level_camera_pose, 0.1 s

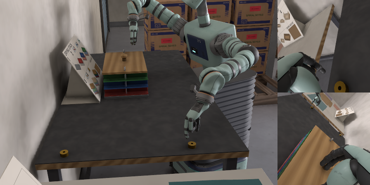R -36 398 1668, 0 100 -1, -15 -1 -99, 45, tips 13 11 105, 17 68 105, 3 68 105. L 176 563 939, 0 100 0, 66 0 75, 33, tips 13 -8 105, 13 -71 106, 5 -37 62. Base. Camera 1444, -1 39 92, 100 3 0
R491599667500600499485499401045t500500500i500500500m500500500 L544641485500600500566500575033t500500500i500500500m500500500 B500500500

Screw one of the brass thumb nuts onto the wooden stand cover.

Rt500499500 L544642485500600499566500575032t500501500i500499500m500499500
